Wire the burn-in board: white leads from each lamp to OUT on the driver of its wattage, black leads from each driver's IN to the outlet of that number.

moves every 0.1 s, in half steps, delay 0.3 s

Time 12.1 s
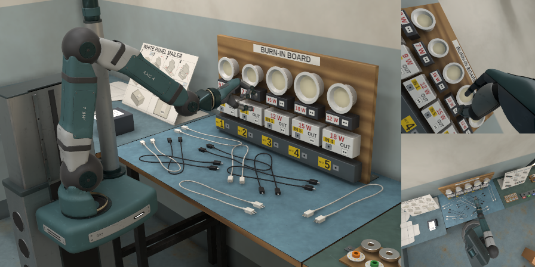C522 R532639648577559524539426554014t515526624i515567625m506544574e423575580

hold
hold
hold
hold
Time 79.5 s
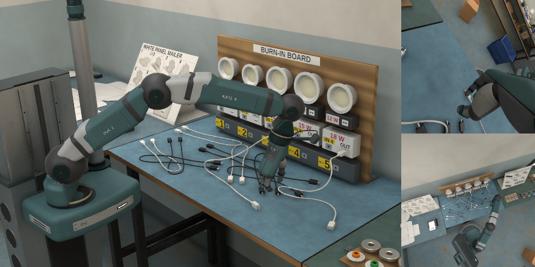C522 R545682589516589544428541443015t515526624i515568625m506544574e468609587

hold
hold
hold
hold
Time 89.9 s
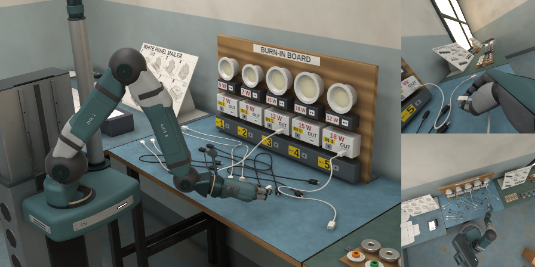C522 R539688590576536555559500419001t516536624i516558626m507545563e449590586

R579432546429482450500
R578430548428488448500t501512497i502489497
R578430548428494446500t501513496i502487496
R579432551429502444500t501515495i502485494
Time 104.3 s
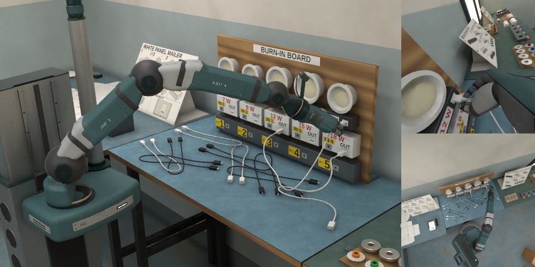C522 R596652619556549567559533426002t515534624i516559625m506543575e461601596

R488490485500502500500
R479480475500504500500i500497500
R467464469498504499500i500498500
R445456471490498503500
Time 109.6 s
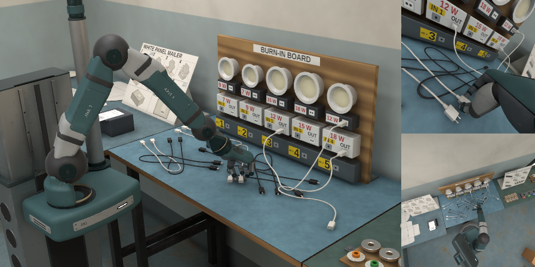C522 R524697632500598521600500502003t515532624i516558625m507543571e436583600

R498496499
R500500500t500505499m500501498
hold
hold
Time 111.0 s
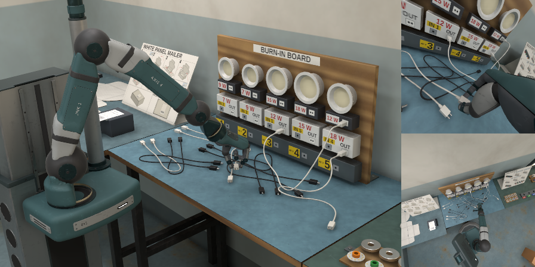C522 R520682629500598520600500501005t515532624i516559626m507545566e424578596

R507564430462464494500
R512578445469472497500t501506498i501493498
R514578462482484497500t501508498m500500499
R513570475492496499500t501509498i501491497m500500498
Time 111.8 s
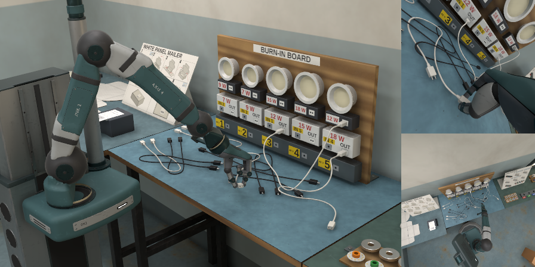C522 R522693609504599487594500533004t515532624i516559626m507545565e430580593

Rm500500502
Rt500505499m500499503
hold
hold
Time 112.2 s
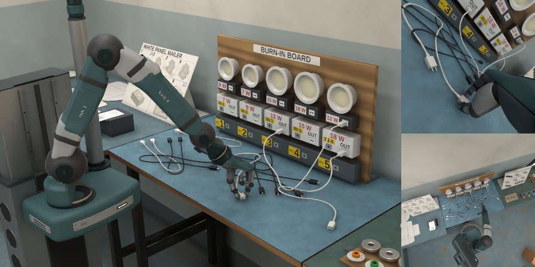C522 R523699607504599487595500531005t516532624i516559626m507545563e435582593

hold
Rt500503499i500497499
Rt500501500i500499500
Rt500498500i500502500
Rt500496500i500504500
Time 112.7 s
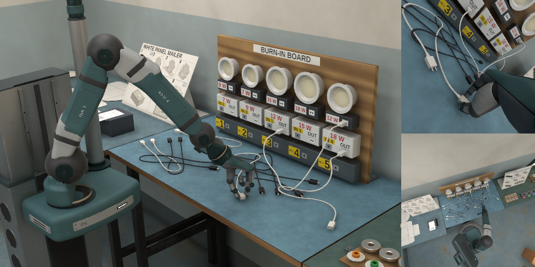C522 R523699607504599487595500531004t516532624i516559626m507544566e435582593

Rt500492500i499510500m500500501
Ri499510499m500499503
Rt500499500i499509499m500500505
Ri500503499m499500505
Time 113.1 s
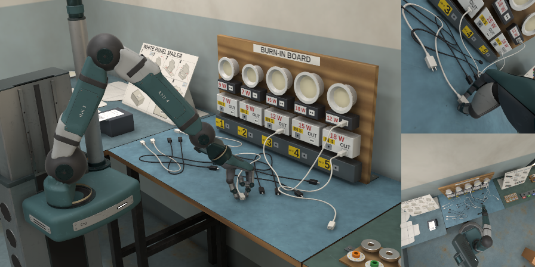C522 R523699606504599487595500531008t516529624i516560626m507544566e435582593

Ri500499500m499500504
Ri500497500
R500494500m500500502
R500480500
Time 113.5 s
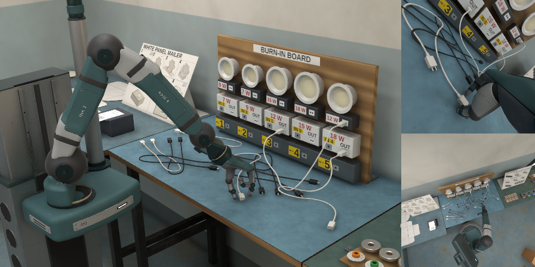C522 R523699606504599487595500531017t516525624i515571625m507543571e435582593

R499464502
R498452506500498500500
R497446508
R499444508500498500500
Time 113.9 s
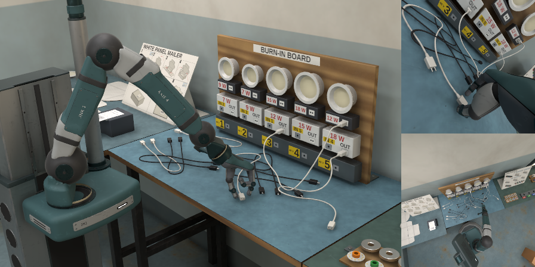C522 R523697606504599487595500531014t516526624i515568625m506543574e434581593

R497452508
R498474506
hold
hold
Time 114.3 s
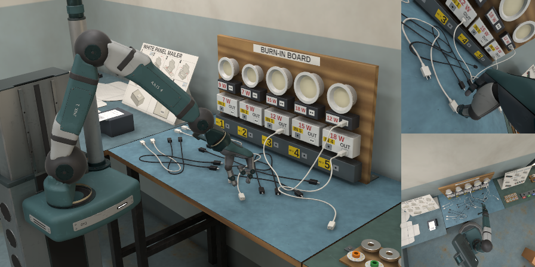C522 R523687608504599487595500532014t516526624i515568625m506543574e427578593

R500500500
hold
hold
hold
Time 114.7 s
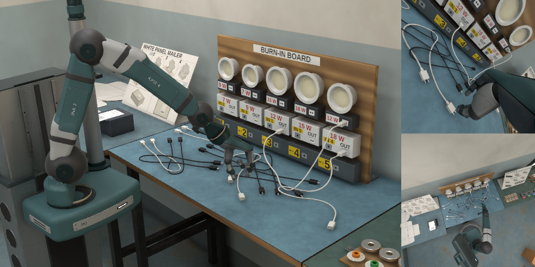C522 R522684608504599487595500532014t516526624i515568625m506543574e424578592

R504500495518530515500
R506500489533560531500
R507502488539576540500
R507502488535580538500
R505502487531582537500
R503502486527584538500
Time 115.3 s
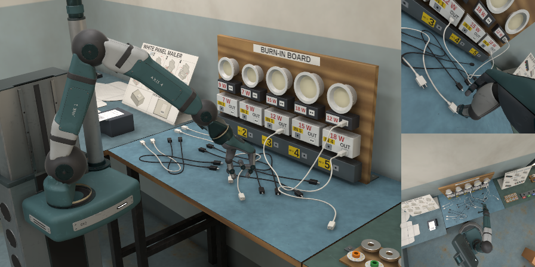C522 R522684608496600495598505519014t516526624i515568625m506543574e427579592

R500502487523584536500
R500502489517586536500
R500502489512586536500
R500502489508588537500
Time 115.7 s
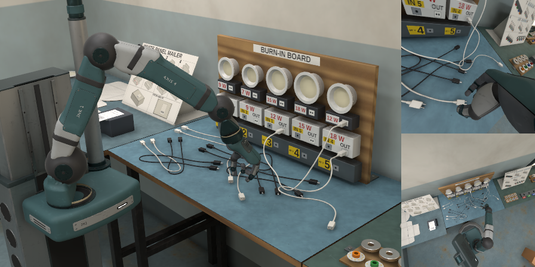C522 R523684607474591532585537462014t516526624i515568625m506543574e434581592

R499502491501588537500
R498502495495588537500
R497500497491588537500
R498500499484586537500
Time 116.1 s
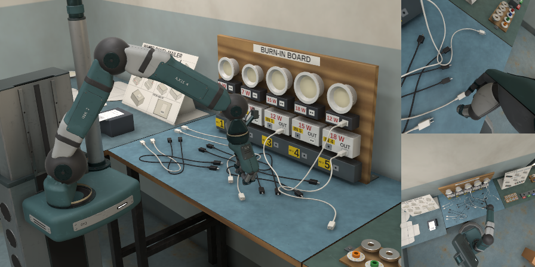C522 R523684606479581555537558428014t516526624i515568625m506543574e441585591

R498500499478584537500
R499500502472582536500
R499498502463580535500
R501498503457578535500
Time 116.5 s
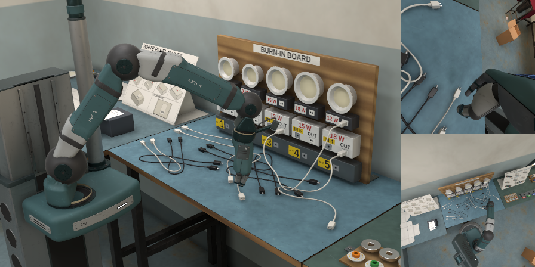C522 R523684605495581558472554421014t516526624i515568625m506543574e448590592

R503500503451576533500
R503500503450568531500
R501500503467542520500
R500502500486516508500
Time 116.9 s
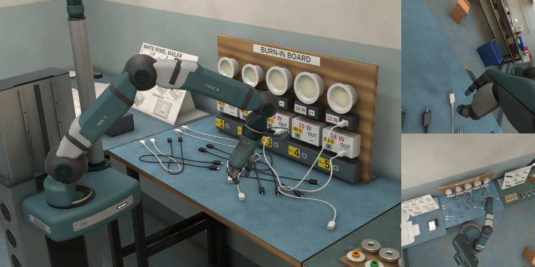C522 R523684605501593536421523443014t516526624i515568625m506543574e459599595

hold
hold
hold
hold
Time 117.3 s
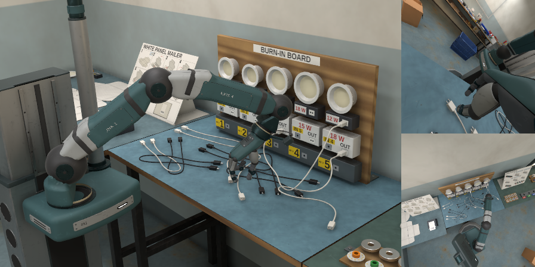C522 R523684604496599513405500468014t516526624i515568625m506543574e466608598

R500498500
hold
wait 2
R499526504
R498552506500498500500
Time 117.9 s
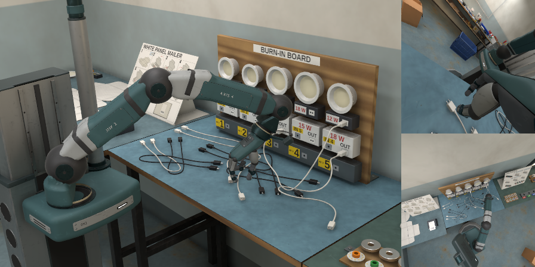C522 R523684604495599513405500469014t516526624i515568625m506543574e466608598

R497562508
R498552506
R499542504
R499534502
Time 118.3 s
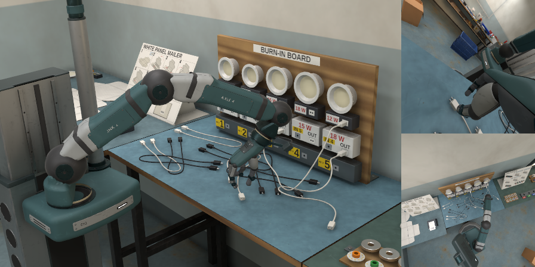C522 R523691605495599513405500468014t516526624i515568625m506543574e467609599

R500520500
hold
hold
hold
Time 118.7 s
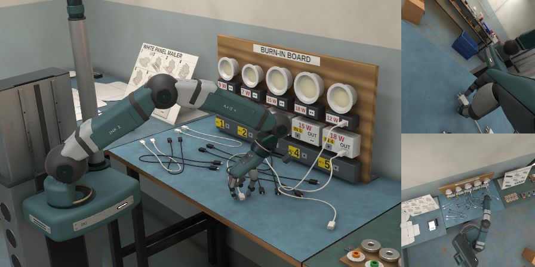C522 R523699606495599513405500468014t516526624i515568625m506543574e470613599

hold
Rt500499500
Ri500499500
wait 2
Rt500504500i500496500
hold
Rt500505500i500495500
Rt500504500i500495500
Rt500504500i501495500
Rt500504500i501494500
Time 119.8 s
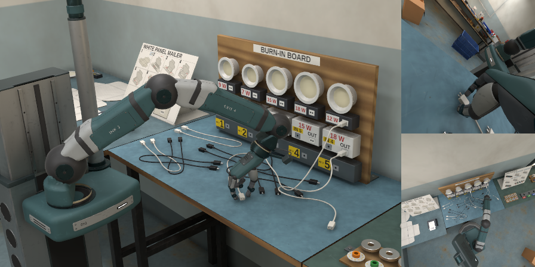C522 R523699606496599513405500468013t515527624i515567625m506543574e470613599

Rt500504500i501493500
Rt500504500i501492499
Rt500501499i501494498
Rt500506498i501491497m500500499
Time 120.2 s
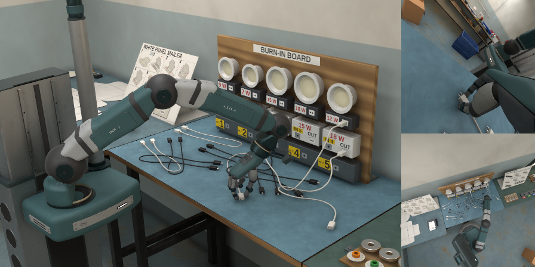C522 R523699606495599513405500468006t515533624i515564626m506543574e470613599

Rt501511497i502488496m500500497
Rt501513496i502487496
R497494497m500500497
R488478491m500500497
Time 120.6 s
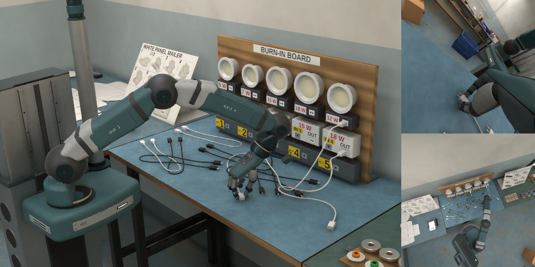C522 R523699606495599513405499468004t515533624i516561626m506543574e470613599

R481462487500502500500m500500497
R480454484t501508497i501491497m500500497
R485466488500502500500t501505499i500494499m500500497
R494482493m500500497
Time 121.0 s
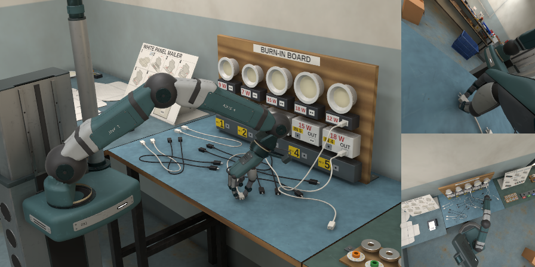C522 R522697605495599513405500468003t515534624i516560626m506543570e468611599

Ri501494498m500501498
R500500500t501507498
hold
hold
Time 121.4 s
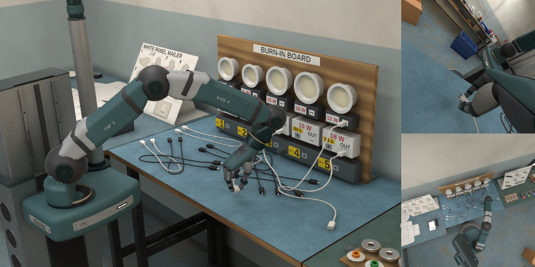C522 R519691603496599513405500469004t515533624i515561626m506544567e465606597

hold
hold
hold
R501500492521476484500t501508498i501492498
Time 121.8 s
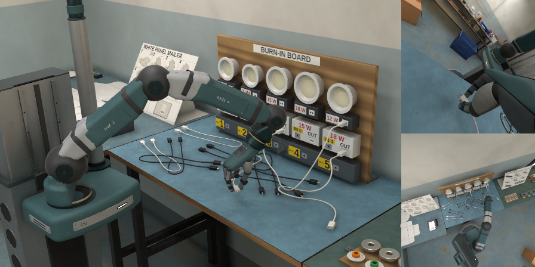C522 R519691603496599513405500469004t515534624i516561626m506545566e465606597

R503500482541452470500t501509498i501491498m500500499
R500498477546436462500t502510497i502490497m500500498
R504500478541432460500t502512496i502488496
R504502482533430457500t502514495i502486495
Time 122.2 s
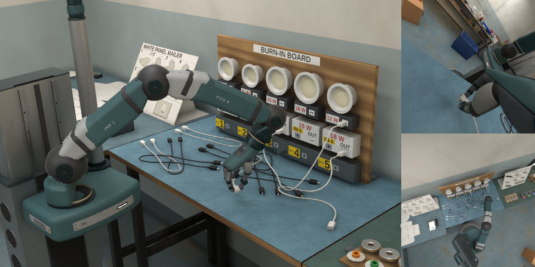C522 R519691602498598518407505464004t515534624i515561626m506545566e463604597

R504500482525428456500t502516495i502485495m500500499
R506500483519426456500t502517494i503484494
R508500484512424457500t502519493i503482493
R507498486505422457500
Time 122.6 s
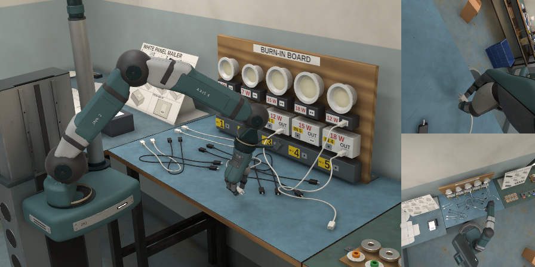C522 R520691599508587548439542433003t516534624i516560626m506545564e451592591

R507498488497422456500
R507498488491422456500
R507498488484424458500
R507496488479426460500
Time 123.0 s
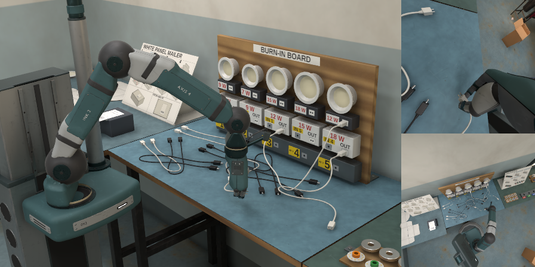C522 R522691596504580560488560421003t516534624i516560626m506545563e442585588

R506496489472426460500
R504498489468428460500
R503502491463432463500
R503514492462440465500
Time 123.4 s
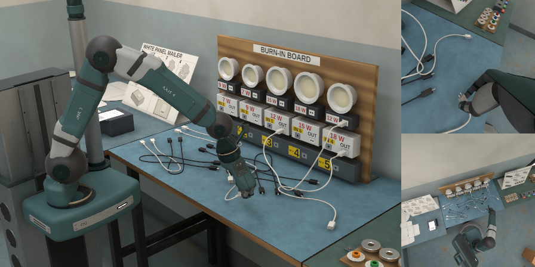C522 R523690594497584554548548427003t516535624i516560626m506545563e434581587

R501528496466450470500
R501540498478470483500
R500542500t502515495i503485495
R500528500t501510497i502490497m500501499
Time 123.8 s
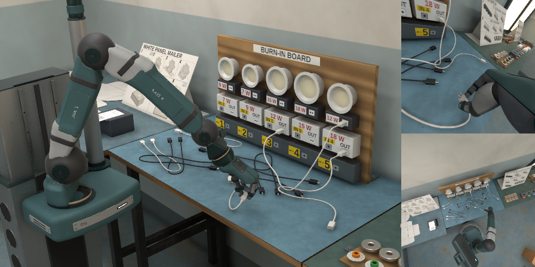C522 R524691590501596528590511459003t516535624i516560626m506545563e430580587

Rt501508498i501492498
Rt500509497i501491497
Rt500511496i501488496
Rt500509497i501491497
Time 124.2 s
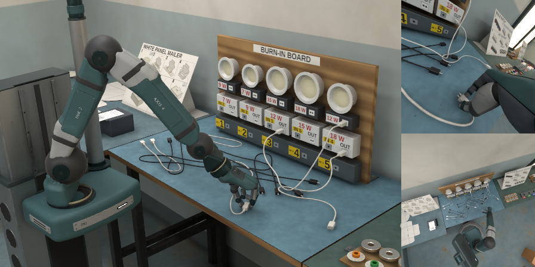C522 R525699590505598519596500471003t516534624i516560626m506545563e435582587

Rt500510497i501490497
R498502499508512495500
R497504497521530489500t500507498i501493498
R498506495532540484500i501492498m500499501
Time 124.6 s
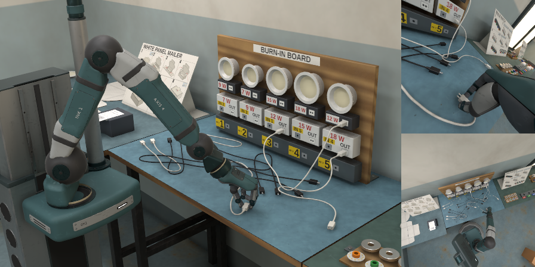C522 R524699590506598519596500470004t516534624i515560626m506546562e435582587

R498506495535542481500t500505499i501494499
R498506495534540476500t500506498i501494498m500499502
R498508495535536475500i501493498
R500508496535534470500t500507498
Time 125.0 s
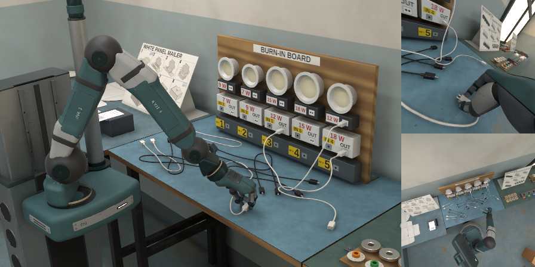C522 R524699590513595527591499458004t516534624i515560626m506546562e435582587

R504510495535530468500t500508498
R507510494535526464500t500507498
R511512493534524461500
R514512492533520457500
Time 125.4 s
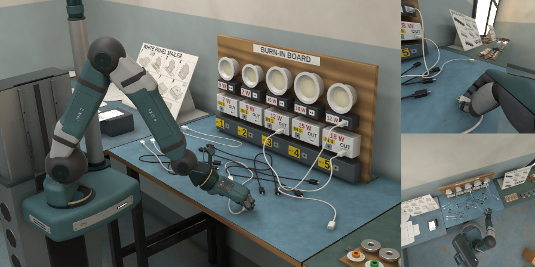C522 R525699589542579544574499433003t516534624i516560626m507544564e437583586

R516512491533518457500
R514510492524512469500
hold
hold
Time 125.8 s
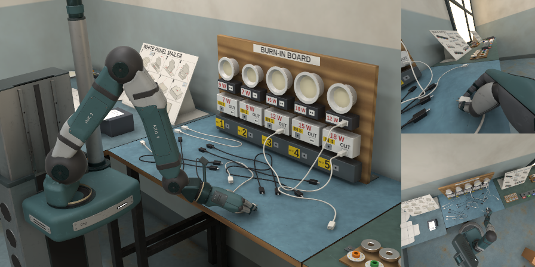C522 R527700589565557551562499422003t516534624i516560626m507544564e450591585

R500502500501500498500t500506499i501494499
Ri501495499m500500501
hold
R502500501t499508498i501493498
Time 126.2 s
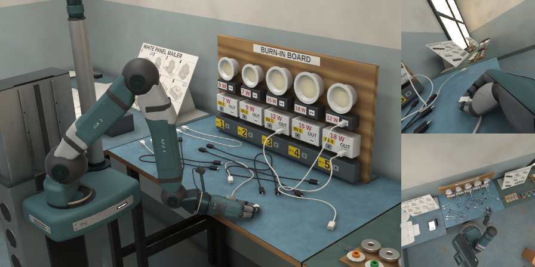C522 R530700588576537553557499418004t516534624i516560626m507544564e457597584

Rt500513496i502488496
Rt501519493i503482493
R495484496m500500499
R487460489500502500500t500516495i502485495m500501498
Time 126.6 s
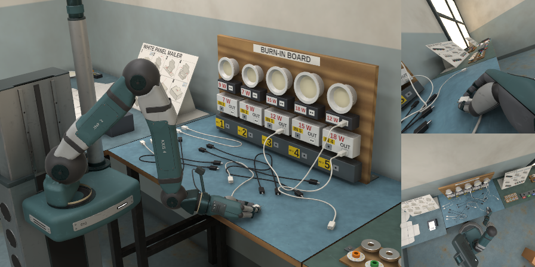C522 R530700588577536553557499418004t516534624i516560626m507544565e458598584

R482442485500504500500t500510497i501490497
R482438485t500509497i500491497
R486456491500502500500
hold
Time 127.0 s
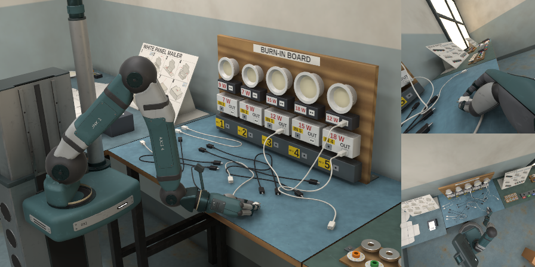C522 R529697587577537552556499417003t516534624i517560626m507545564e454594584

R498496499
hold
hold
hold
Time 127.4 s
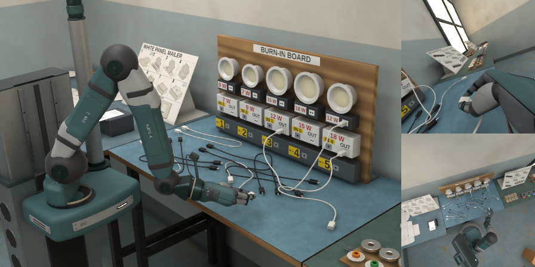C522 R526688584578537551555499416004t515534624i515560626m507545563e445587584

hold
hold
hold
hold
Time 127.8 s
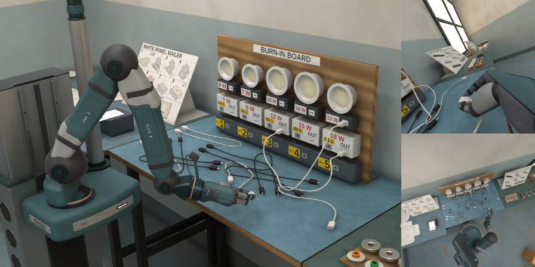C522 R526688584578537551555499416004t515534624i515560626m507545563e444587584

hold
B496500500
B485500500
B471500500
B458500500
B447500500
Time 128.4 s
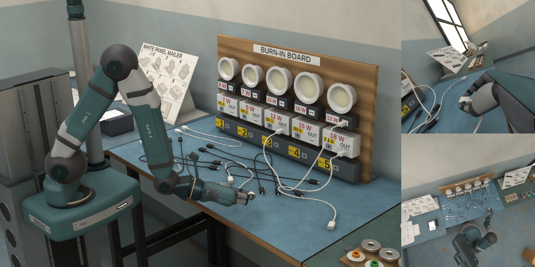C522 R526688585578537551555499416004t515534624i515560626m507545563e444587584

B440500500
B435500500
B434500500
B436500500
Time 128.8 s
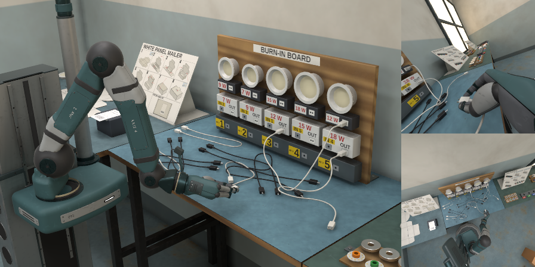C522 R513688598578537551555499416004t515534624i515560626m507545563e433587595

B442500500
B451500500
B462500500
B475500500
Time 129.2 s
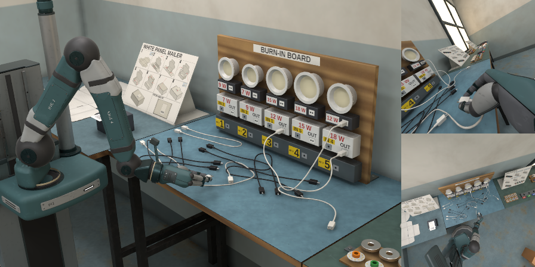C522 R494688617578537551555499416004t515534624i515560626m507545563e414587614

B488500500
hold
hold
hold
